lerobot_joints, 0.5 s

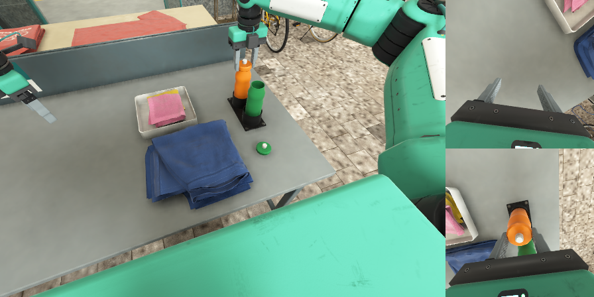R joints 100 42 -96 81 97 -92 38, 682 -291 180, 0 -1 -100, 1 -100 1, 50. L joints 97 51 -89 90 95 -96 -12, 638 330 185, -1 -1 -100, -78 -62 1, 81. Torso joints 562. Base. Camera 125 -23 542, 55 -18 -82, -32 -95 0
{"right_j1.pos": 100.2, "right_j2.pos": 42.1, "right_j3.pos": -95.9, "right_j4.pos": 80.8, "right_j5.pos": 96.8, "right_j6.pos": -92.5, "right_j7.pos": 38.1, "right_grip.pos": 46, "left_j1.pos": 96.8, "left_j2.pos": 50.9, "left_j3.pos": -88.9, "left_j4.pos": 89.7, "left_j5.pos": 94.7, "left_j6.pos": -96.1, "left_j7.pos": -12.4, "left_grip.pos": 73, "t1.pos": 561.7, "forward.pos": 0.0, "left.pos": 0.0, "turn_left.pos": 0.0}

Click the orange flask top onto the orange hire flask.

{"right_j1.pos": 99.6, "right_j2.pos": 42.2, "right_j3.pos": -95.9, "right_j4.pos": 80.9, "right_j5.pos": 96.4, "right_j6.pos": -91.9, "right_j7.pos": 38.0, "right_grip.pos": 37, "left_j1.pos": 96.8, "left_j2.pos": 50.8, "left_j3.pos": -89.0, "left_j4.pos": 89.6, "left_j5.pos": 94.7, "left_j6.pos": -96.1, "left_j7.pos": -12.4, "left_grip.pos": 73, "t1.pos": 561.6, "forward.pos": -0.1, "left.pos": 0.0, "turn_left.pos": 0.0}
